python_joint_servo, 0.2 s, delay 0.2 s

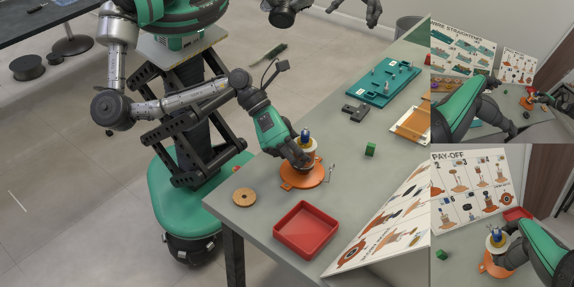R joints 37 41 -38 114 12 -73 105, 590 -161 77, 45 45 -77, 71 -71 0, 44, tips 13 16 124, 24 75 125, 6 75 125, -10 40 58, -21 40 53. L joints 17 30 20 126 77 -79 44, 466 203 245, 6 -87 -49, -100 -5 -4, 96, tips 15 12 123, 21 -106 124, 4 -106 125, -13 -107 122, -28 -104 102. Torso joints 234. Camera 995 -793 779, -55 49 -67, 71 70 -7
right.servo_j([0.648, 0.710, -0.663, 1.986, 0.209, -1.281, 1.832])
right.gripper.move(0.044)
right.move_thumb(0.013, 0.016, 0.124)
right.move_index(0.024, 0.075, 0.125)
right.move_middle(0.006, 0.075, 0.125)
right.move_ring(-0.010, 0.040, 0.058)
right.move_little(-0.021, 0.040, 0.053)
left.servo_j([0.294, 0.526, 0.345, 2.195, 1.350, -1.381, 0.761])
left.gripper.move(0.096)
left.move_thumb(0.015, 0.012, 0.123)
left.move_index(0.021, -0.106, 0.124)
left.move_middle(0.004, -0.106, 0.125)
left.move_ring(-0.013, -0.107, 0.122)
left.move_little(-0.028, -0.104, 0.102)
torso.move(0.234)

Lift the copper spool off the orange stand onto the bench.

right.servo_j([0.736, 0.712, -0.638, 2.028, 0.291, -1.392, 1.792])
right.gripper.move(0.029)
right.move_thumb(0.018, 0.047, 0.117)
right.move_index(0.022, 0.060, 0.122)
right.move_middle(0.006, 0.060, 0.121)
right.move_ring(-0.010, 0.041, 0.057)
right.move_little(-0.021, 0.041, 0.051)
left.servo_j([0.291, 0.525, 0.346, 2.195, 1.350, -1.381, 0.760])
